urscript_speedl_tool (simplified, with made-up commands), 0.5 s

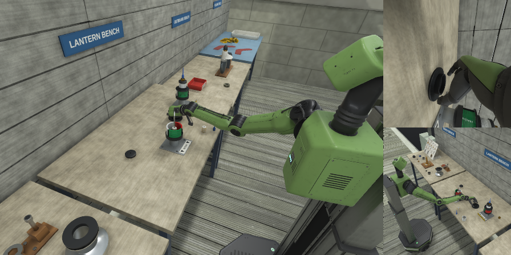R -64 748 1146, 2 63 78, -100 0 3, 46, tips 15 5 124, 15 88 125, 6 44 74, -10 40 66. Base. Camera 778, 3 59 80, 100 -5 0

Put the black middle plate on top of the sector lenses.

speedl(in_tool([0.009, 0.000, 0.008, 0.00, 0.00, 0.00]), a=5)
rq_move(133)
set_thumb([0.000, 0.000, 0.000])
set_index([0.000, 0.000, 0.000])
set_middle([0.000, 0.000, 0.000])
set_ring([0.000, 0.000, 0.000])
set_base([0.000, 0.000, 0.000])
